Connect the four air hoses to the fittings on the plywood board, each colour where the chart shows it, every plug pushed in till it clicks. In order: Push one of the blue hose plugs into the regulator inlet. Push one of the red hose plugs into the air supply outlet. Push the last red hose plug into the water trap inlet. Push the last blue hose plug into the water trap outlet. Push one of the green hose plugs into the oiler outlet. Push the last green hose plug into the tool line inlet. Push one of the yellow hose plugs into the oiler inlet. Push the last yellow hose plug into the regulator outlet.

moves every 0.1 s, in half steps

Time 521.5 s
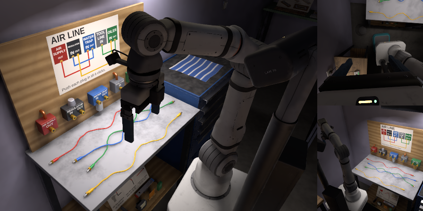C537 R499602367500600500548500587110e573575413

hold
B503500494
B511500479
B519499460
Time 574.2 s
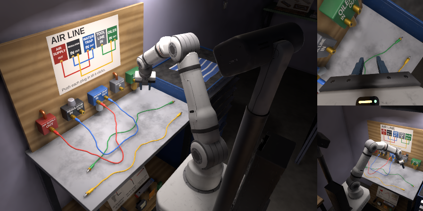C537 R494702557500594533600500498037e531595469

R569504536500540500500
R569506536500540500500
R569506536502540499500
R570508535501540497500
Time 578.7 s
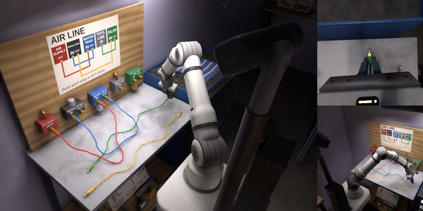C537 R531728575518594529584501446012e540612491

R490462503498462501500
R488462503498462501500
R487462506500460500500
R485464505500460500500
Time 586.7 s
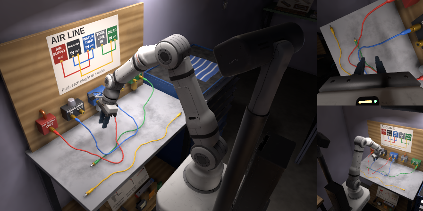C537 R444704473473594480443501582029e520588446

R457516394498468501500
R462532399499468503500
R467550405499470503500
R478566424498472501500
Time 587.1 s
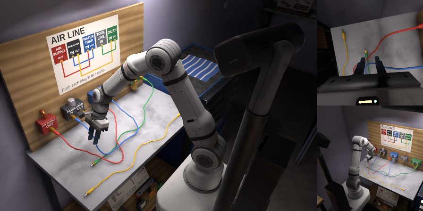C537 R437712453477594475426500567029e512591440

R490574443498476501500
R499572467500484500500
R505562482500490500500
R505544491
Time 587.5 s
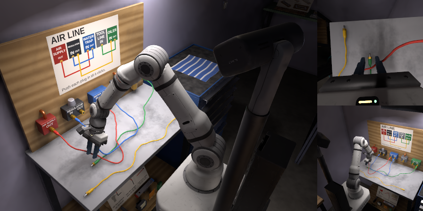C537 R437726446481594472419501558029e503597441

R505530496
R504516498
hold
hold
hold
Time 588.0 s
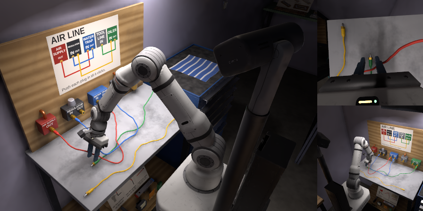C537 R437729446481594472419501558029e500599442

R493510490500502500495
R487522482500504500500
R487534482500506500500
R489536487
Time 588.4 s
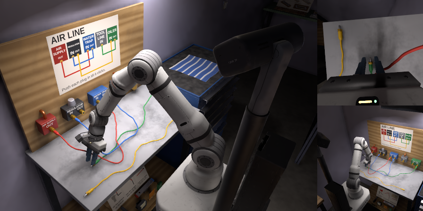C537 R435734443480594473421501561024e497601441

R496534493
R499528498
R500522500
R501514502
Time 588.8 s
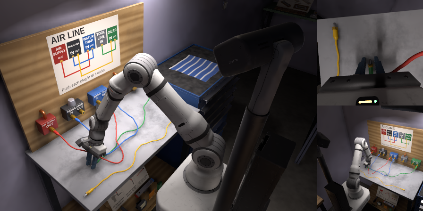C537 R435739442480594473421501561024e493605442

R506508508
R512502516
R519500524
R522500527
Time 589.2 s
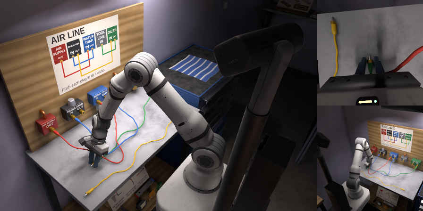C537 R438740446480594473421501561024e494605444

R520502523
R516506519
hold
hold
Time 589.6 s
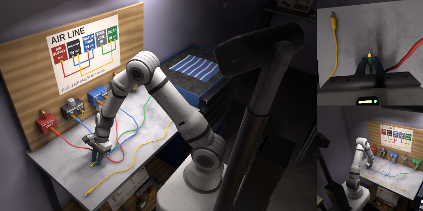C537 R440740449479594472421500561024e495605446

R504506505
R504506505502502499476
hold
R504506505502500499500
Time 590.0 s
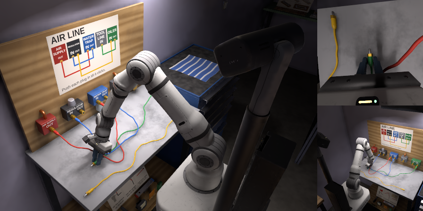C537 R440740449479594473421500562015e495605446

hold
hold
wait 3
R508490494500502500500
R517472485500508500500
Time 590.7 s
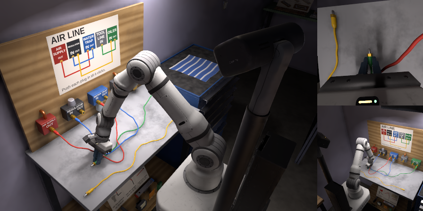C537 R441740449479594473421500562012e496604446

R527446473500518500500
R534430465500528500500
R540420463500536500500
R544418467500540500500
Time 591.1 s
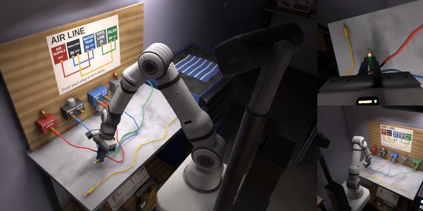C537 R447727443474594478434500575012e508592438

R547416477499540498500
R548418494499540498500
R546426522499540498500
R544438545500540500500
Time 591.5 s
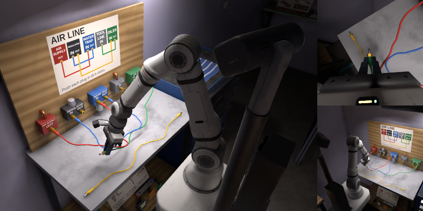C537 R457710442469594486459500591012e528581429

R537454567500540500500
R531468581499540498500
R522482590499540498500
R519490593502542499500
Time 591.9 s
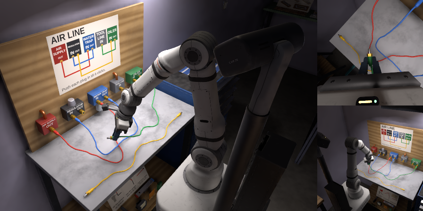C537 R464702457466594494486501599012e538578429

R517494594502542499500
R517494594502540499500
R516496597500540500500
R516496597500542500500
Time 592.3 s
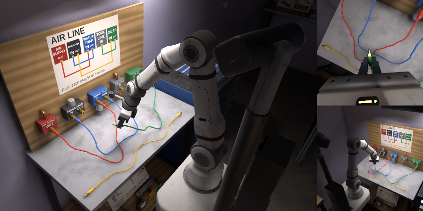C537 R467701476466594504515501599012e539579434

R516494597502542499500
R518494596502540499500
R518494600502540499500
R519494602500540500500
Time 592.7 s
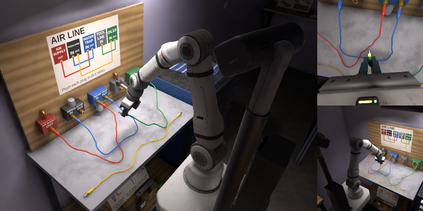C537 R470700496468594514543501590012e537581440

R520492604500536500500
R520492608502528499500
R520494613502516499500
R519498616
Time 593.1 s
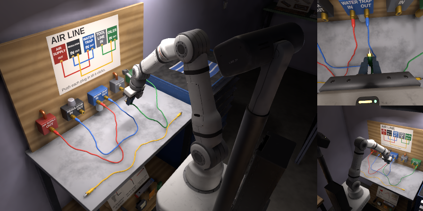C537 R474698518472594520560501580012e535584450

R512506616
R503518612
R491532600
R485540588
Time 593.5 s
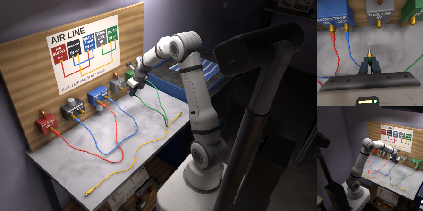C537 R475702541472594520561501580012e531592465

R482542569
R483538551
R485528534
R491520522
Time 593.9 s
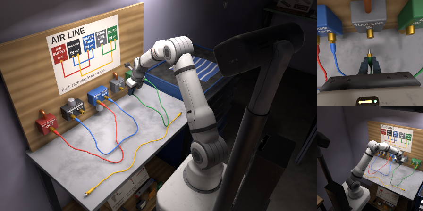C537 R471710553472594520561501579012e527601475

R496510511
hold
hold
R499498498
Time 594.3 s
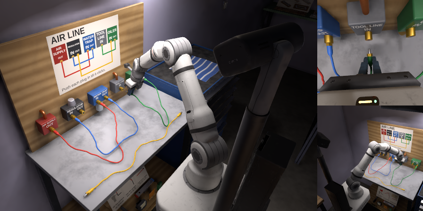C537 R471711554472594521561501579012e526602476

hold
hold
R489498510497502495500
R478498519495504494500
R475500521496502495500
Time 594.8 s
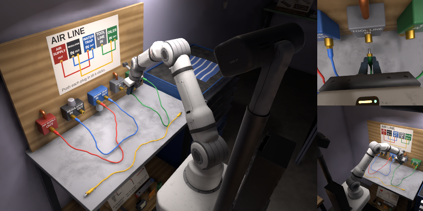C537 R468711556475595519562501579012e524605478

R483500515499500498500
R486498511
R484498512
R481500516
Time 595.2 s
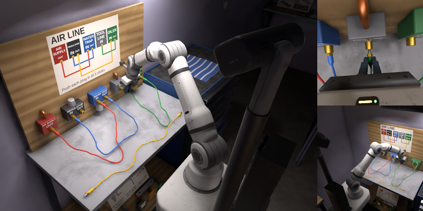C537 R465711559476595519562500579012e522608480

R476500519
R472500520
R469500524
R469500524
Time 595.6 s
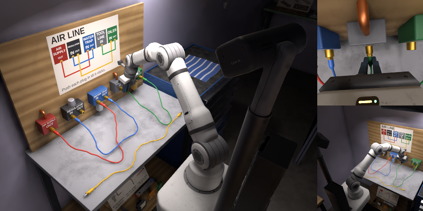C537 R462711561477596517562501579013e520611482

hold
hold
R487498511
R495498504
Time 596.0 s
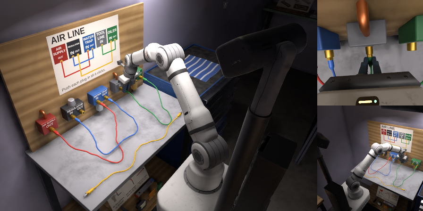C537 R462711561477596517562501579012e519611482

R500498500
R504498498
hold
hold
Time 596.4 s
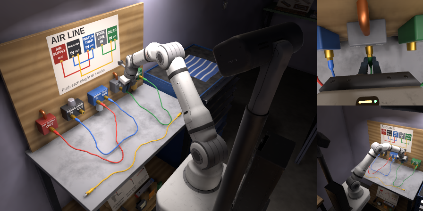C537 R462711561476595519562500579012e521609481

R504496498500500500517
hold
hold
hold
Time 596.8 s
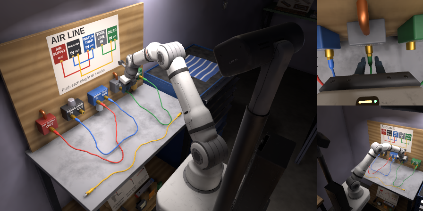C537 R463711561475595519562501579029e521609481

R501498497
R508482494
R517464489500504500500
R535450485500516500500
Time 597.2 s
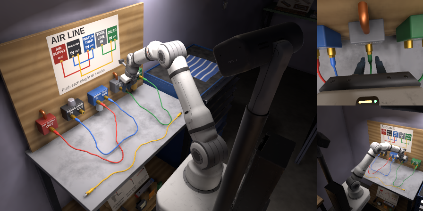C537 R464707560476595519562501578029e522607479

R550450484500528500508
R569464486500536500500
R581482489502540499500
R586498494502540499500
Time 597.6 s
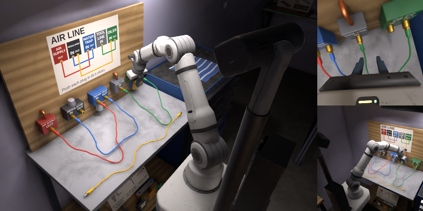C537 R478700557481595525579500561037e529598472

R587506495500540500500
R585508496500540500500
R585508496502542499500
R582508495502542499500
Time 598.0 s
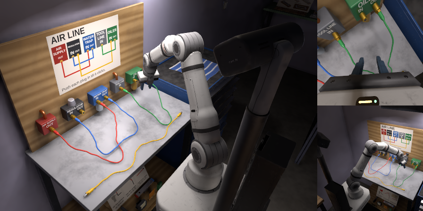C537 R495701556488595530593500536037e536593469

R583508497500540500500
R583510497500540500500
R581514494502540499500
R580522490502542499500
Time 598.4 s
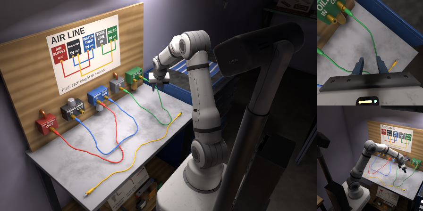C537 R512703555497595533600500507037e541591467

R577526489502542499500
R576534487499540498500
R572540483500540500500
R568548480502542499500
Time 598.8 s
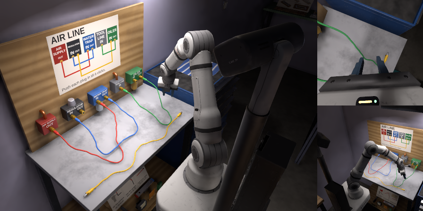C537 R528710553507594532598500478037e545591469

R565552477502540499500
R556556477502538499500
R547556477502534499500
R537550480500528500500
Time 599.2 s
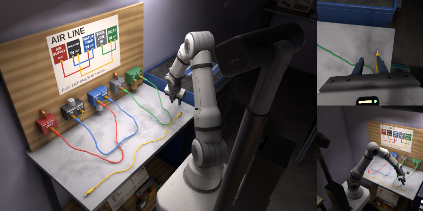C537 R540722548515594530588501453037e546594473

R529544481500520500500
R522534485500512500500
R514524487
R506512495
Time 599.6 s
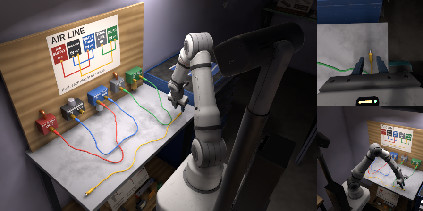C537 R545729545518594528583501444037e546597477

hold
hold
hold
R500512500
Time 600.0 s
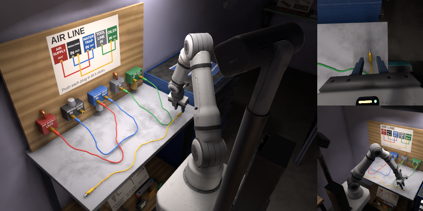C537 R545730544518594528583501444037e546597478

R501526502
R501536502
R501536502
R501532502
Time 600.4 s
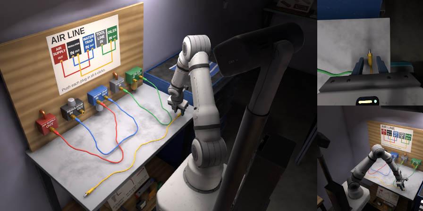C537 R545737545518594528583500444037e545601482

R501526502
R500520500
R500512500502500499500
R500506500
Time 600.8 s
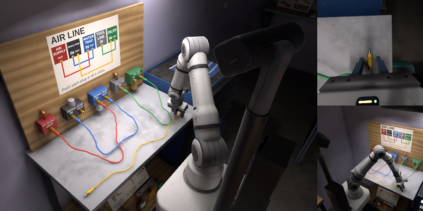C537 R545740545519594529583501444037e545603485

hold
hold
R500506500498500501462
hold
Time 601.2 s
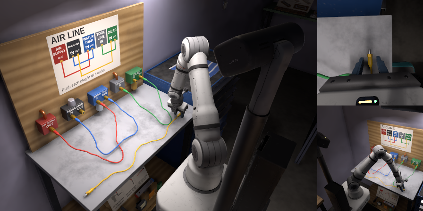C537 R545740545518594528583501444034e545603485

hold
hold
hold
hold
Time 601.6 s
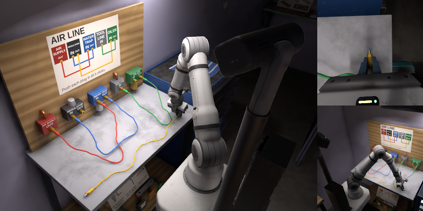C537 R545740545518594528583500444012e545603485

hold
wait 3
R497490504500496500500
R495474504500490500500
R491454504500482500500
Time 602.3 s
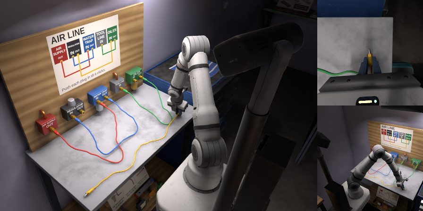C537 R544737545517594529586500448012e545602483

R488440503500474500500
R486434507500466500500
R481432511500462500500
R476434514500462500500
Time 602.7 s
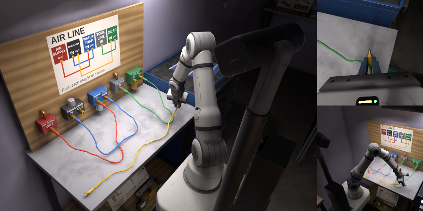C537 R541723547510594533595501470012e548594475

R470436517498462501500
R465442519498462501500
R460446524500460500500
R455454526500460500500
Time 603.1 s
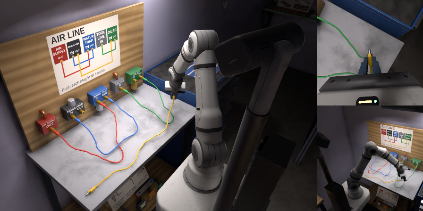C537 R533711552500594534600501497012e549590468

R451460528500462500500
R450468529500462500500
R446472531500460500500
R445478533500460500500
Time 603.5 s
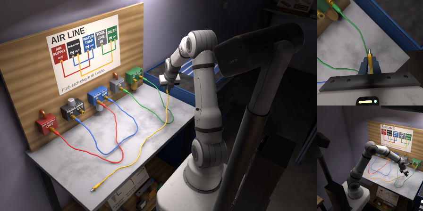C537 R523705558491594533597500525012e547590468

R444482536500462500500
R442486537501462502500
R442488535501462502500
R440490536500462500500
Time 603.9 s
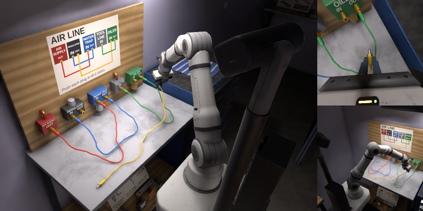C537 R511702565483594529587501550012e544594473

R440492536500462500500
R440500536500462500500
R441506538501462502500
R445516533501466502500
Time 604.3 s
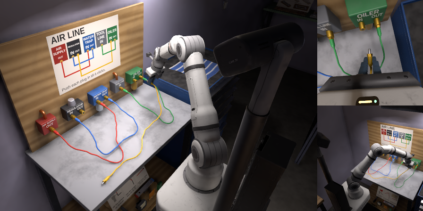C537 R498703573475594524570501571012e539601481

R452524530501470502500
R461530526500480500500
R468530522500490500500
R478528513
